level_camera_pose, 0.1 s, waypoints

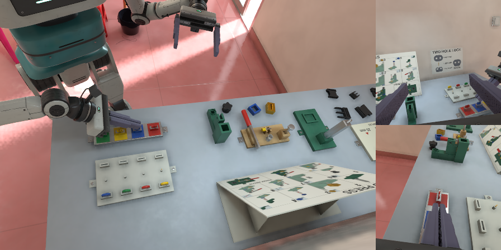R -73 690 387, 75 63 18, 23 0 -97, 2. L 108 512 598, -3 7 -100, -100 -7 3, 128. Base. Camera 1538, 13 86 50, 99 -15 0
R482673347575563518523500403002 L527628400497507400400493503128 B500500500

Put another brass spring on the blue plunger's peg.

R482674347575564517522500402003 L527628399
